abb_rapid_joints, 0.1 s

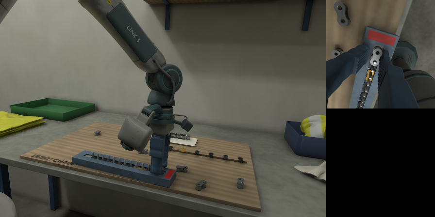R joints 55 25 112 -3 46 -131, 301 -400 49, -6 2 -100, -98 20 6, 22. Torso joints 64. Base. Camera -247 -481 345, 97 13 -22, 14 -99 5
MoveAbsJ [54.8,24.8,111.6,-3.0,46.3,-131.1], vmax, fine, tool0;
g_MoveTo 22.2;
Set_torso [64.3];
Set_base [0.0,0.0,0.0];

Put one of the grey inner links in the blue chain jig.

! wait
